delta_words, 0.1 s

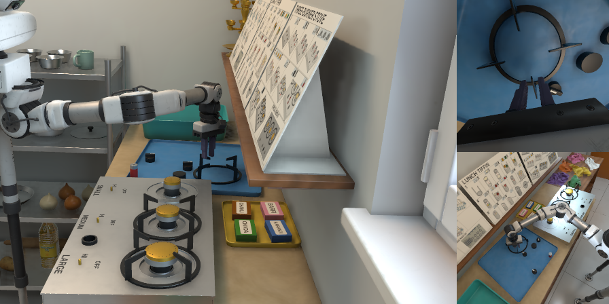R -42 599 1676, 0 100 0, -70 0 -71, 22. Base. Camera 667, 2 33 94, 100 -5 0

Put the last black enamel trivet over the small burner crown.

R down 16 tipaway 0
